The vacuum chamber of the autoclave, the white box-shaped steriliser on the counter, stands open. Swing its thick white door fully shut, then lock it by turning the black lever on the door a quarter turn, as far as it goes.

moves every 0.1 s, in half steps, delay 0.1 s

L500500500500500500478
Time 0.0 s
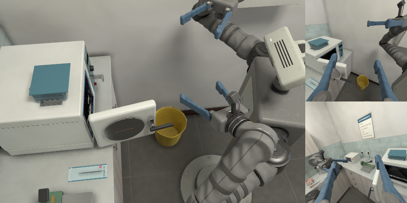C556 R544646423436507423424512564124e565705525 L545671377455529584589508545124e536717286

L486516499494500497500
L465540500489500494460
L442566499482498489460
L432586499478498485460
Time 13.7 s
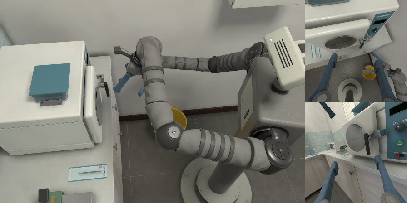C556 R474780461439496421421504561124e597785510 L472728435452587515530500595124e522693347

hold
hold
hold
hold
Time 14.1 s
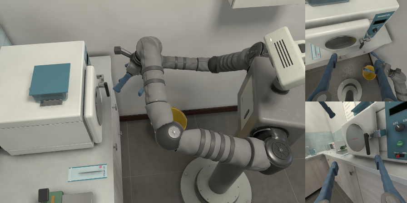C556 R474780461439496421421504561124e597785510 L472728435452587515530500595124e522693347

done
